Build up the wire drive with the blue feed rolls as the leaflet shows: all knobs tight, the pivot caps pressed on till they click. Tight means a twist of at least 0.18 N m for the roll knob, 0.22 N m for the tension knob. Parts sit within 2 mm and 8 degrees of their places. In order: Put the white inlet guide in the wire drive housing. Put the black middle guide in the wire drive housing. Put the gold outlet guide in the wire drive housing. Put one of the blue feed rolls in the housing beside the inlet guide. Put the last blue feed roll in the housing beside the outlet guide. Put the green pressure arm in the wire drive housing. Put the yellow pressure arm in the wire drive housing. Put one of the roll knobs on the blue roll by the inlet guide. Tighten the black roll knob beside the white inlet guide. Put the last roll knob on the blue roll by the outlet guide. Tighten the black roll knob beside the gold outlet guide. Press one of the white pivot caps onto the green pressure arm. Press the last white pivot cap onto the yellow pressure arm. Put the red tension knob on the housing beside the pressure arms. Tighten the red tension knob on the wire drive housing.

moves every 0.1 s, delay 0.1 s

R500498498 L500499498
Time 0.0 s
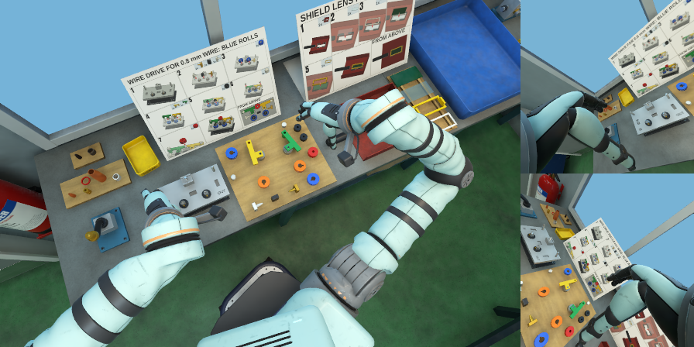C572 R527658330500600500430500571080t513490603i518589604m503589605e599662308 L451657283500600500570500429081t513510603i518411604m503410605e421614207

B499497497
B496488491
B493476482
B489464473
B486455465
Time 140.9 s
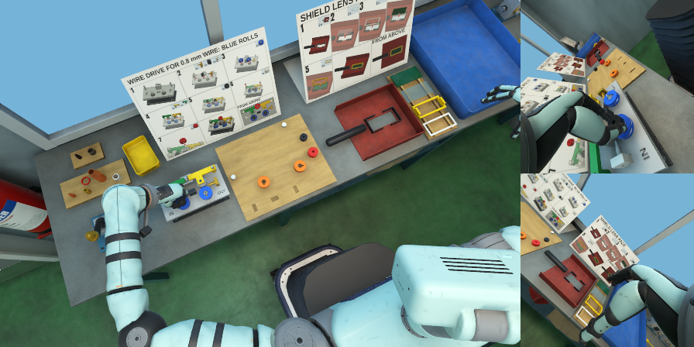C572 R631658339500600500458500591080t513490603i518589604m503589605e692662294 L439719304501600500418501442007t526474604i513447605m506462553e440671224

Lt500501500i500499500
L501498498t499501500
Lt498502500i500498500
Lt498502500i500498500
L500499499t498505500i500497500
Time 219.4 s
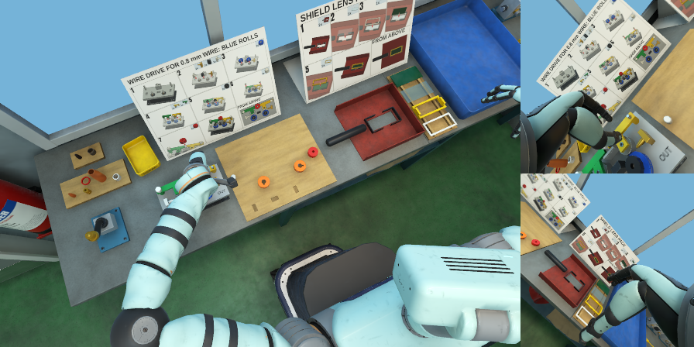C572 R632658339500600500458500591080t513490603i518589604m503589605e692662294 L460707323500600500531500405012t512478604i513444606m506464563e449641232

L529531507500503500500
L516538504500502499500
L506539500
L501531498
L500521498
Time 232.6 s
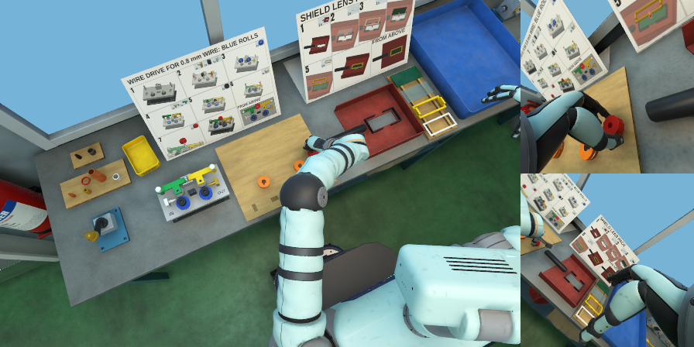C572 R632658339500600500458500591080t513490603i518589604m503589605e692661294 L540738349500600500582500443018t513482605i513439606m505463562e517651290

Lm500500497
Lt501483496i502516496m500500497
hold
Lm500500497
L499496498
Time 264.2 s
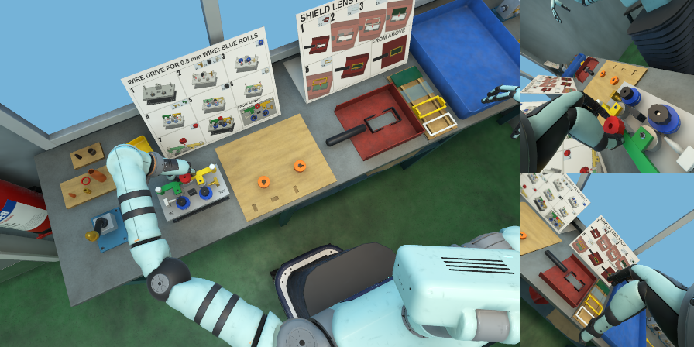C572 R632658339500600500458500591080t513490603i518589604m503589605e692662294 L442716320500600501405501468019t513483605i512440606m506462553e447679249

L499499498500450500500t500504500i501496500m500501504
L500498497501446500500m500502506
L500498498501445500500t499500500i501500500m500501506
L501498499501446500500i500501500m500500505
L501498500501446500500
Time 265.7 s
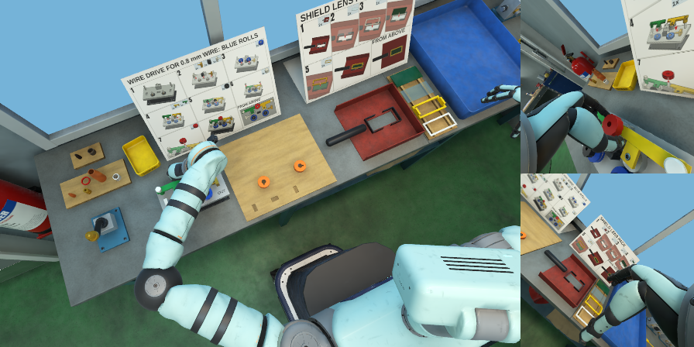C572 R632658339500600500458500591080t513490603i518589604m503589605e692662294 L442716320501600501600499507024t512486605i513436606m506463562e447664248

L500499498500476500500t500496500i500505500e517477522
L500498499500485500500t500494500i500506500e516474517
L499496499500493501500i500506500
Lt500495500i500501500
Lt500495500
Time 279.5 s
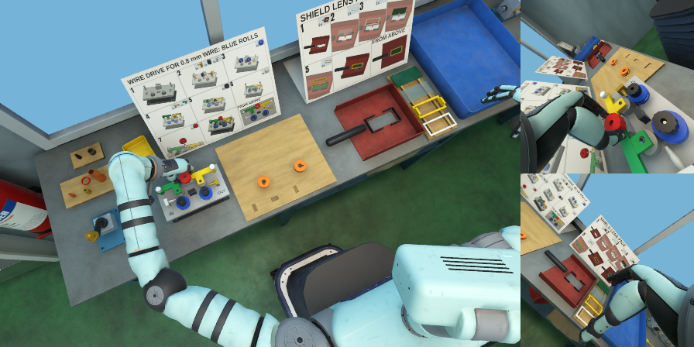C572 R631658339500600500458500591080t513490603i518589604m503589605e692662294 L441717321500600500414501449014t519480604i512443605m506463553e445682244

hold
L501498497t494468486
L500499497t495475491i504525490
Lt498491498i502509498
Lt500501500i497500500
Lt500501500i491500499
Lt500501500i496499499
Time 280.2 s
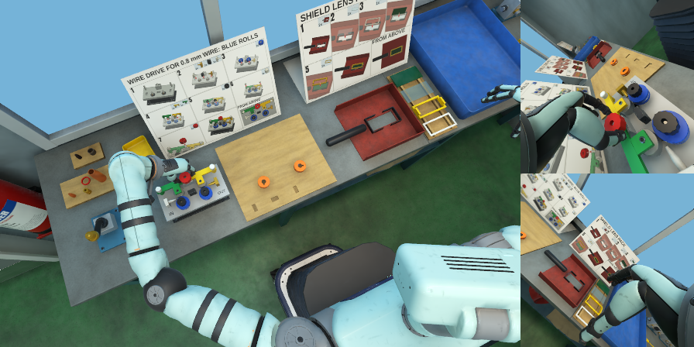C572 R632658339500600500458500591080t513490603i518589604m503589605e692662294 L441717321500600500414500449017t519481604i516441606m506462553e445682244

Lt501502500i499499500
Lt500506500i500496500m500500501
L500498499t497505500i500495500m500501505
Lt495503500m500500505
Lt495501500i500499500m500500505
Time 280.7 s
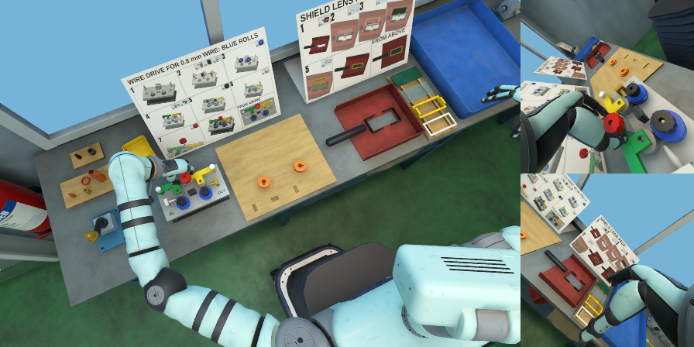C572 R631658339500600500458500591080t513490603i518589604m503589605e692662294 L441717321500600500413500450023t518485604i512436605m506463554e445682245

L500498498500497500500m500500505
L500499498500482500500t498500500
L501499498500466500500e489496467
L501498498500459500500m500500502
L501498497501457500500
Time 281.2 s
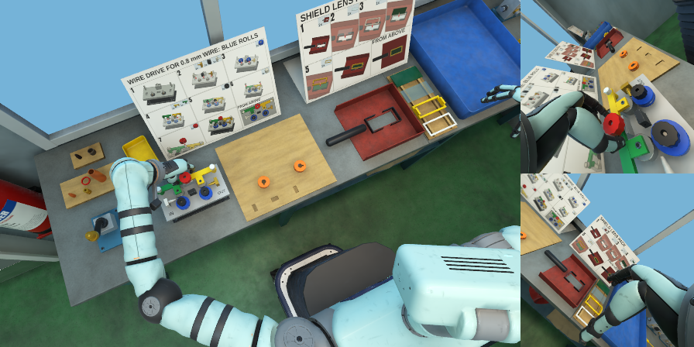C572 R631658339500600500458500591080t513490603i518589604m503589605e692661294 L441717321500600499430499429025t513486604i512435605m506463561e442681237

L501499498501457500500
L501499499501460499500t500497500i501503500
L501498500501475499500t500495500i501505500
Li500505500
Lt500496500i500505500
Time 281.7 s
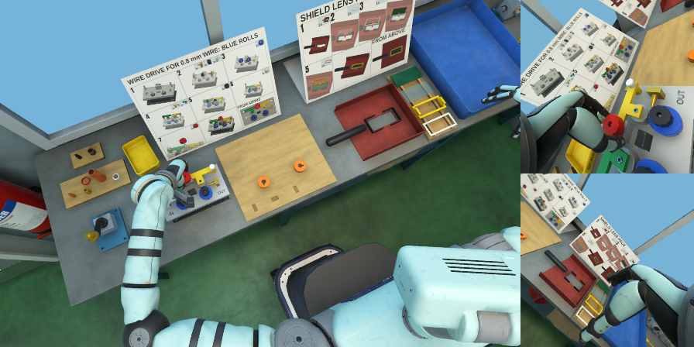C572 R632658339500600500458500591080t513490603i518589604m503589605e692661294 L441717320500600500492500400021t513484605i513437605m506463563e440675224

Lt500496500i500504500
Lt499500500i500501500
Lt500488497i501512497m500500498
Lt502475492i503524491m500500497
L500499499500503500500t503467486i505532485
L500498499500518500500m500500497
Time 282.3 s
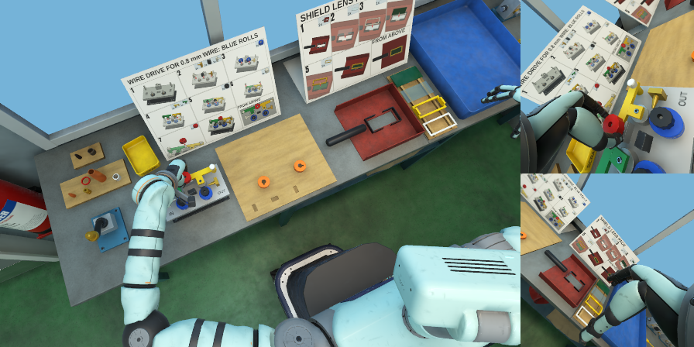C572 R632658339500600500458500591080t513490603i518589604m503589605e692661294 L441717320501600500492500400015t513480604i512442605m506463561e440675224

L500498500500534500500t503467486i506532485m500500497
L501498500501541500500
L503498500501543500500m500500497
L504498500500544500500t493469487
L504498500500542500500
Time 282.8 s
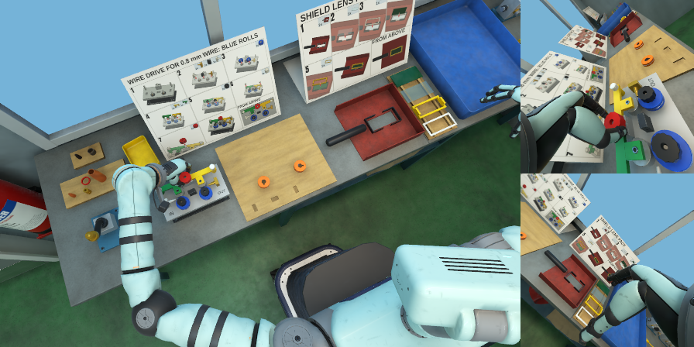C572 R631658339501600500458500591080t513490603i518589604m503589605e692661294 L440717321501600500433501425012t525478603i512442605m506463556e442680233

L504498499500527501500t486470487m500500498
hold
Lt481470487i506532485m500500498
hold
Lt480469486i506533484m500499499
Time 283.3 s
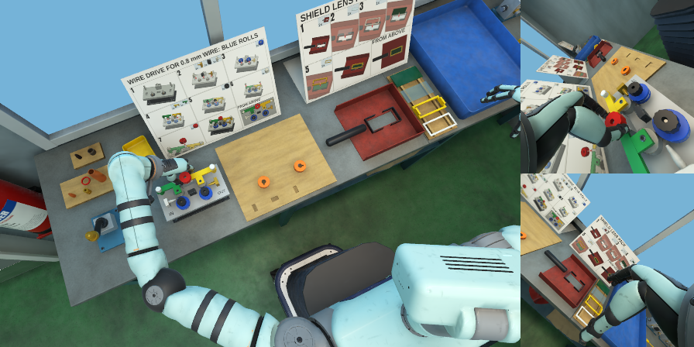C572 R631658339501600500458500591080t513490603i518589604m503589605e692662293 L441717322500600501414501449012t529477603i512443605m506463554e445681244

hold
Lt479469486
L502498497
L500498497t484475491i505527489
Lt496492499i502510498
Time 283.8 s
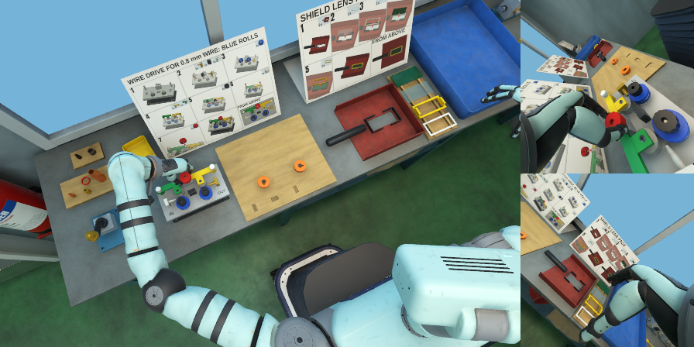C572 R631658339500600500458500591080t513490603i518589604m503589605e692662293 L441717321500600501414501448013t527477603i512442605m506462553e445681244

Lt500501500i500500499
Lt500502500i500499500
Lt498502500i500499500
Lt498503500i500499500
Lt497507501i500496500m500501501
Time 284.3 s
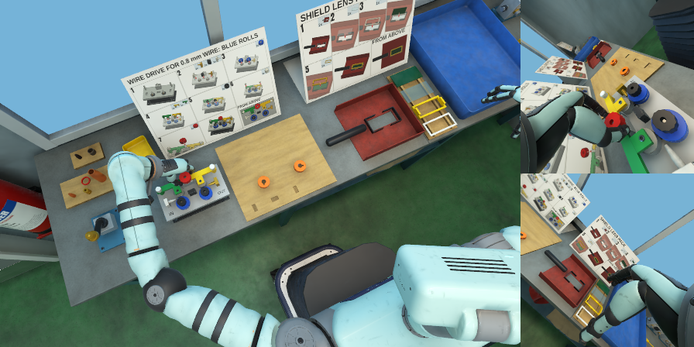C572 R632658339500600500458500591080t513490603i518589604m503589605e692661293 L441717321500600501414500450017t528480603i512439605m506462553e445681245

Lt492508501i501493500m500501504
Lt489506501m500502506
Lt490503500i501498500m500501506
L501496499t492501500i500501500m499500505
L501484498
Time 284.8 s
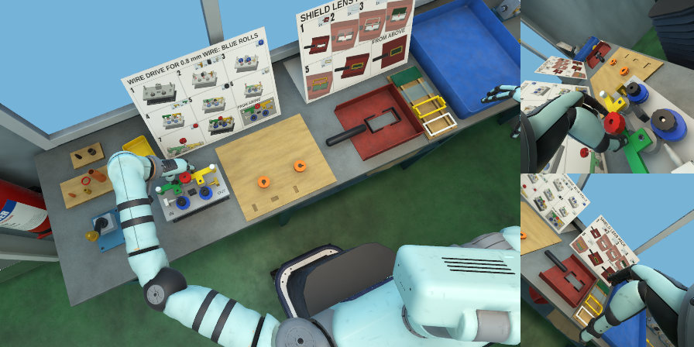C572 R631658339500600500458500591080t513490603i518589604m503589605e692661294 L441717321500600500413500450026t517487604i513432605m506464559e445681245

L503472496500498500500m500499502
L514467487500491500500
L527466478500484500500t499500500m500500501
L535470471500479499500e488480450
L538474468500476499500t499503500i500497500e493475447
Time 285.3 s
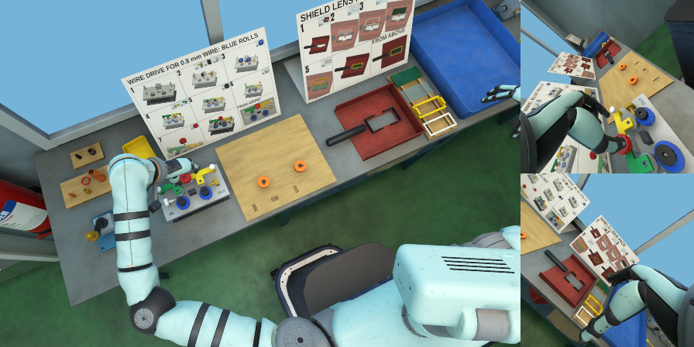C572 R631658339500600500458500591080t513490603i518589604m503589605e692661294 L448702315499600500423499436026t513488604i512434605m505463562e442675235

L539477468500476498500t499508500i500492500
L537478471500478498500t500509500i500491500
L527484478500483498500
L517489486500490499500
L508495493500495499500
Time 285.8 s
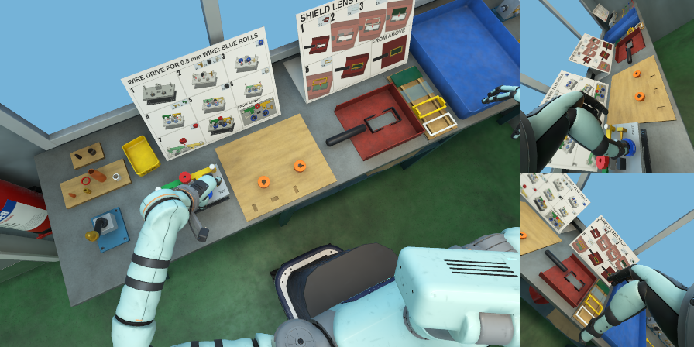C572 R632658339500600500458500591080t513490603i518589604m503589605e692661293 L466691301500600501453500412039t513496604i512425605m505464562e441661211

hold
hold
hold
hold
hold
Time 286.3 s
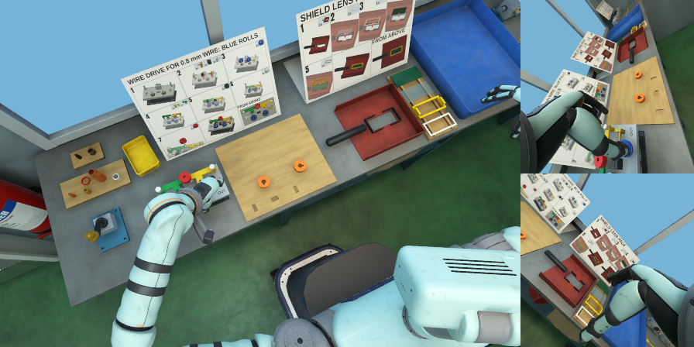C572 R631658339500600500458500591080t513490603i518589604m503589605e692661293 L467691300500600500456500410040t513497604i512424605m505464562e441660209

hold
hold
hold
hold
hold
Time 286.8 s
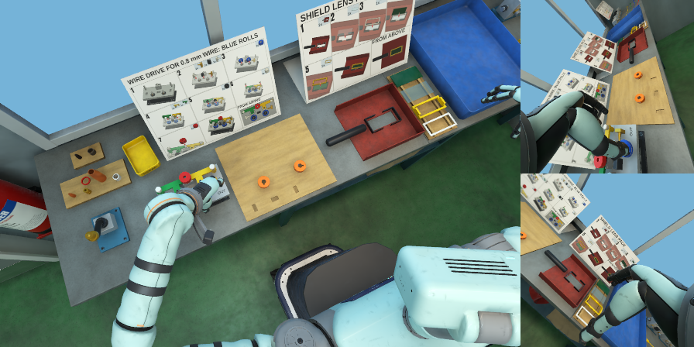C572 R631658339500600500458500591080t513490603i518589604m503589605e692661293 L467691300500600500456500410040t513497604i512424605m505464562e441660209

done
